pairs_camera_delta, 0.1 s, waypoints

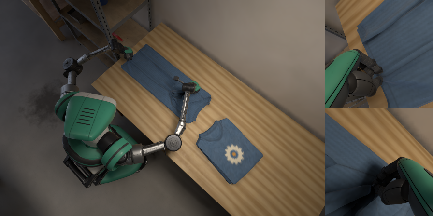R 188 -119 1343, -9 41 91, 62 -69 38, 0, tips 15 49 121, 22 57 125, 4 55 124, -12 51 121, -28 53 109. L -252 -354 1424, -16 47 87, -65 61 -46, 0, tips 14 -50 120, 22 -57 126, 3 -57 125, -13 -50 122, -28 -52 109. Base. Camera 2077, 0 -31 -95

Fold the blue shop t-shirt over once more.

R: position x=+1 y=-1 z=+2 rotation rx=+0.4 ry=+0.2 rz=+0.1 thumb thumb_x=+6 thumb_y=+31 thumb_z=-22 index index_x=-3 index_y=-25 index_z=-12 middle middle_x=+1 middle_y=-11 middle_z=-5 ring ring_x=+0 ring_y=+1 ring_z=+0 little little_x=+0 little_y=+1 little_z=+0 | L: position x=+1 y=-1 z=+3 thumb thumb_x=+7 thumb_y=-30 thumb_z=-20 index index_x=-2 index_y=+26 index_z=-13 middle middle_x=+1 middle_y=+12 middle_z=-6 ring ring_x=+0 ring_y=-1 ring_z=+0 little little_x=+0 little_y=-1 little_z=+0 | base forward=+0 left=+0 turn_left=+0.0
